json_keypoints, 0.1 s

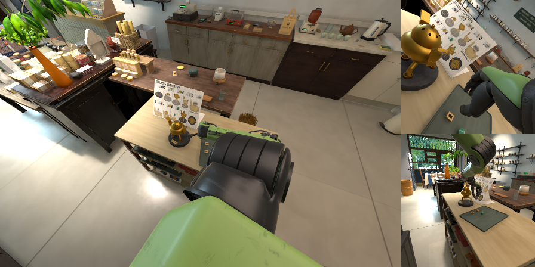R 350 -518 144, -4 -14 -99, 57 -81 9, 32, tips 15 23 124, 24 69 126, 6 69 125, -10 41 66. Base. Head -58 54. Camera 88 -63 866, 31 -50 -81, -85 -53 0
{"arm": {"points": [355.2, -501.7, 263.0, 335.3, -497.0, 142.0, 365.0, -539.1, 146.5], "thumb": [15.4, 22.6, 124.5], "index": [23.9, 69.3, 125.5], "middle": [6.5, 69.4, 125.4], "ring": [-9.9, 40.7, 66.0]}, "base": [0.0, 0.0, 0.000], "head": [-1.012, 0.942]}

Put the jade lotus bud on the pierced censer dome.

{"arm": {"points": [306.2, -521.1, 234.9, 290.7, -510.5, 113.6, 320.5, -552.6, 117.1], "thumb": [15.3, 23.1, 124.2], "index": [23.9, 70.3, 125.5], "middle": [6.5, 69.6, 125.5], "ring": [-9.9, 40.9, 66.1]}, "head": [-1.009, 0.942]}
